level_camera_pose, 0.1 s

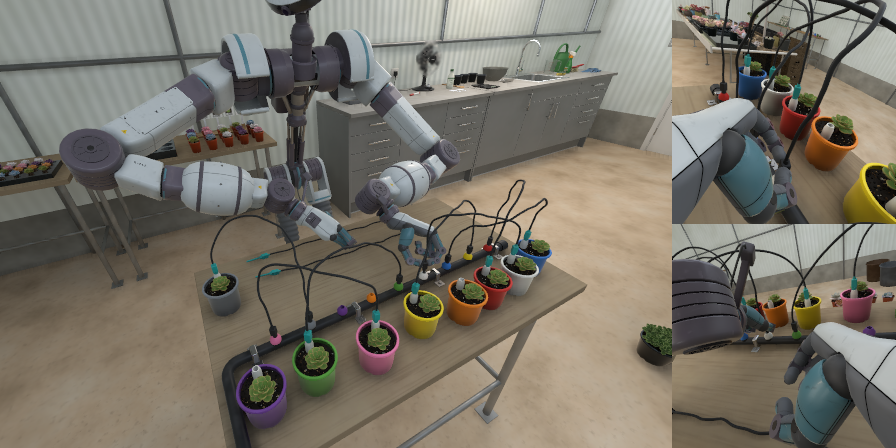R 25 555 778, 62 71 33, 47 0 -88, 10, tips 24 36 133, 26 80 135, 9 54 93. L 233 571 652, 9 73 -68, -99 0 -13, 0, tips 26 -44 133, 29 -72 135, 9 -56 79. Base. Camera 637, -2 54 84, 100 3 0
R506639444562571533547500412010t500500500i500500500m500500500 L558643413509573432401500487000t500500500i500500500m500500500 B500500500

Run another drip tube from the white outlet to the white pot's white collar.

R506639444562571534547501412010m499500500 L558644413509573432401500487000t502483491i502517490
